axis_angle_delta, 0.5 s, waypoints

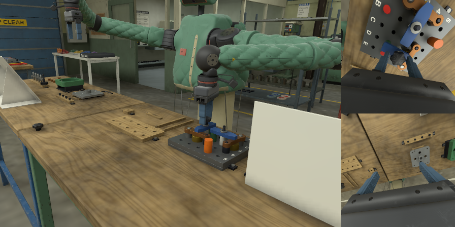R 737 -229 362, 0 0 -100, 0 -100 0, 110. L 585 545 98, 0 0 -100, 94 34 0, 47. Base. Camera 1212 1095 382, -61 -73 -31, -77 64 1

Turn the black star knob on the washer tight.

right position: 0.0 0.0 0.0; rotation: 0.97 0.25 0.03 0.1
left position: 0.0 0.0 -0.1; rotation: 0.00 0.00 -1.00 53.4; gripper: 2.5
base: 0.0 0.0 0.0
